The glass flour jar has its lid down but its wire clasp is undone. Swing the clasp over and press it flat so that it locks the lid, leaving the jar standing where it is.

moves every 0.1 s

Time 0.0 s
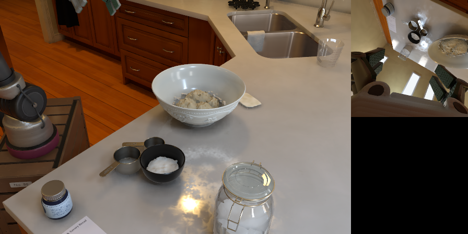C534 R443575505543563435565528571112

R498499500500500500460
R500499500501501500460
R503500500502503499460
R507503500505506498460
R511505500507509496460
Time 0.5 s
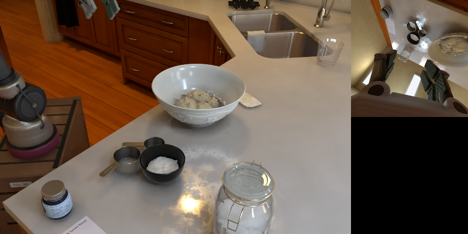C534 R445576505540565436570523568072

R515507499509512495460
R518508499511514494460
R520509498512515494460
R521509497512516494460
R522509496511516493469
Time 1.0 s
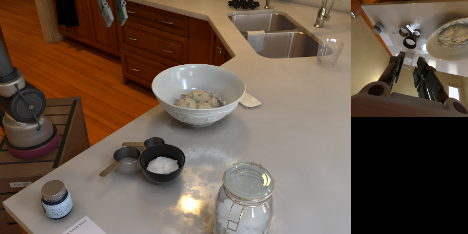C534 R456582504530574440587505550032

R522508494511516493500
R522508493510516493500
R522508492510516493500
R522509491510516492500
R522508489510516492500
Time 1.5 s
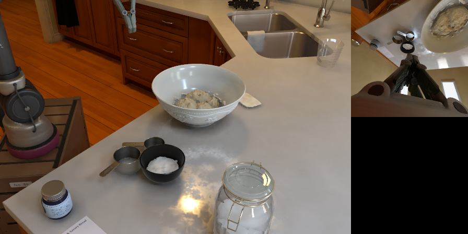C534 R468587500523581447597487522000

R523508488510516492500
R523508487510516492500
R523508485509517492500
R523508484509517492500
R523507483508517492500
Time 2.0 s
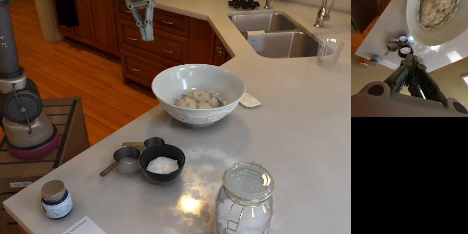C534 R481592492519587455596473490000

R522507482508517492500
R522507480508517492500
R522508479508516492500
R522507478508516492500
R521507477508517492500
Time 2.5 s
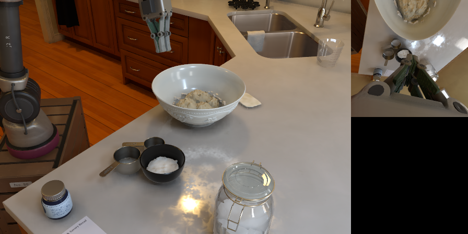C534 R493596482518591463584466458000

R521506475508517492500
R520507473507517491500
R519507472507518491500
R519506471507518491500
R518506470507517492500
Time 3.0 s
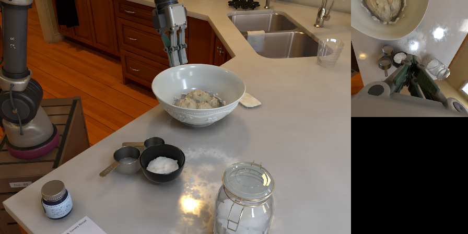C534 R503600467521593469561463430000

R517506468506517492500
R516506467506517492500
R516506466506517491500
R514506465506518491500
R513505463506518491500
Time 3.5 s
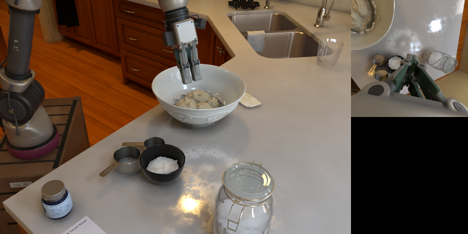C534 R512604450525593473531466411000

R512505462506517491500
R511505461506517491500
R510505460506517491500
R508505459506518491500
R506505458506518491500
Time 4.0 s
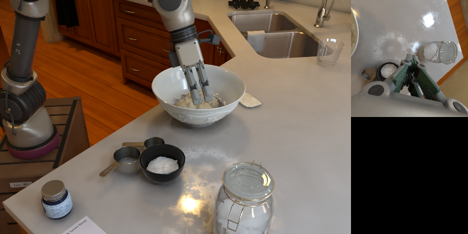C534 R518608429531592476498475403000

R505504457505518491500
R504504456505517491500
R503504456505517491500
R501504454505518491500
R499504454505518491500
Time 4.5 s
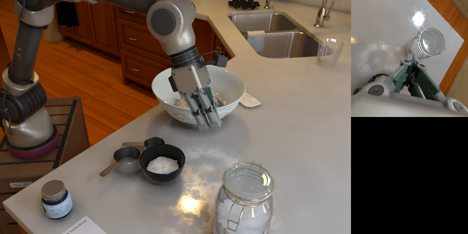C534 R520611405537589475465488407000

R496504453505518491500
R495504453505517490500
R493504451504517490500
R491504451504517490500
R490503454504517491500
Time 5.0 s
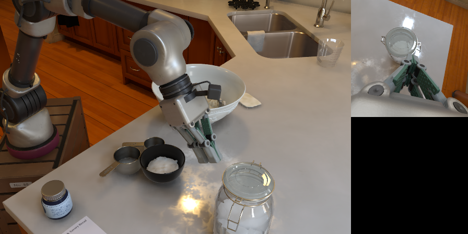C534 R517614380544585471438505422000

R490503458504515492500
R491501467502512493500
R492501477501509495500
R495499488
R497499495500502499500
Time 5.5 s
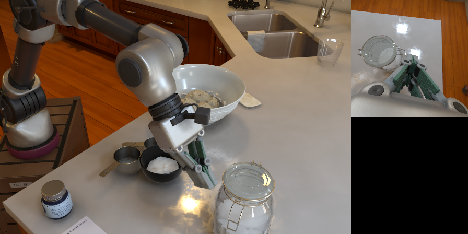C534 R514616367546582467427513433000

hold
hold
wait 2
R499497502
R498496503
R498496503
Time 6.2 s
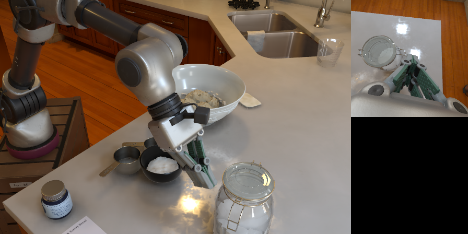C534 R514615367546582466427513433000

hold
hold
hold
R498503501
R498510502
R497522502
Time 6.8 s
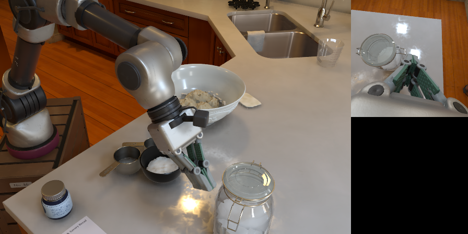C534 R514618367546582466427513433000

R497532502
R498540501
R500542501500499500500
R505539501
R510534501
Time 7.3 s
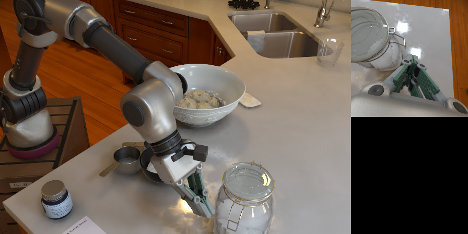C534 R515639367546583467427513432000

R514527501
R513521500
R511515499
R509512498
R507505498
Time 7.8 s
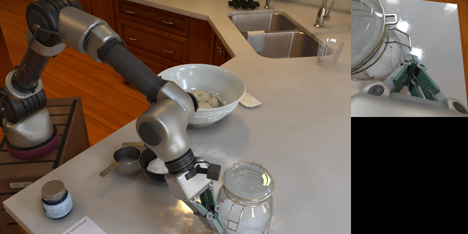C534 R522649366546583467427513433000

R505500498
R502493497
R498489495
R494487492
R493486490
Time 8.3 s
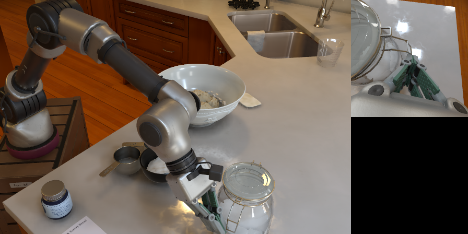C534 R522646363546582467427513433000

R494484490
R495481492
R497478496
R498478499
R500478502
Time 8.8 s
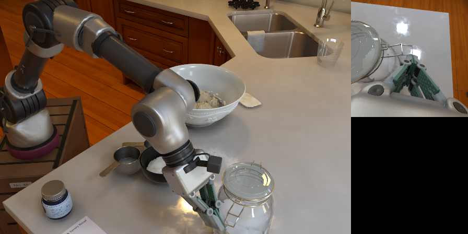C534 R520637360546582467427513432000

R501479505
R503479508
R503480509
R503482509
R503485508
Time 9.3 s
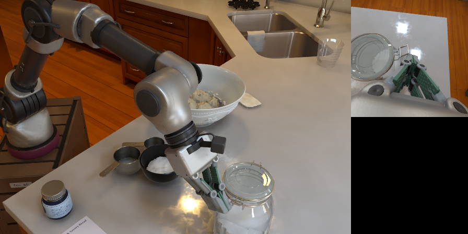C534 R522628364546583467427513433000

R504489507
R503494507
R501497505
hold
hold
R497495500
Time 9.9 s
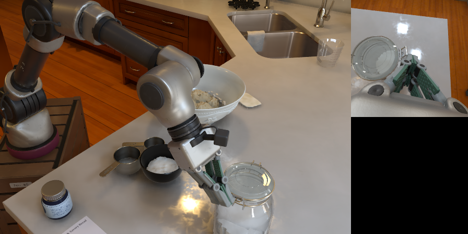C534 R523627365546583467427513433000

R493492497
R485484493
R478477492500500500540
R471466494500500500540
R468459497500500500540
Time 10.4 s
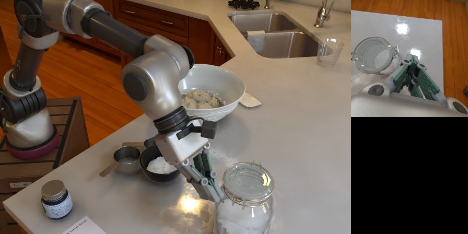C534 R516618362546582467427513432000

R465455500500500500540
R467456502500500500540
R471461504500500500540
R477468504500500501540
R483477503500500501540
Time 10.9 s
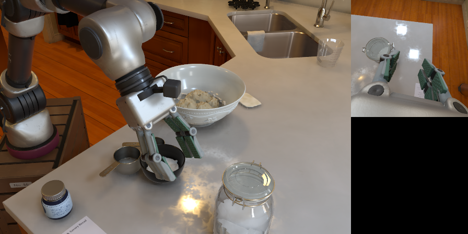C534 R501599363546582467428513432067

R489484502500500500540
R494491502500500500522
hold
hold
hold
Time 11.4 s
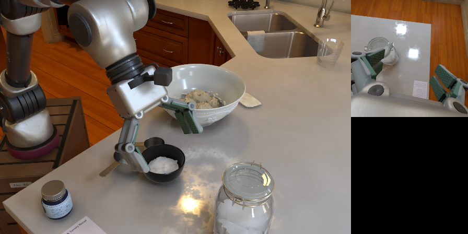C534 R498595363546582467427513432112

hold
hold
hold
hold
hold
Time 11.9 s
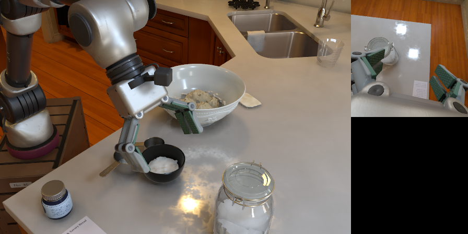C534 R498595363546582467427513432112

done
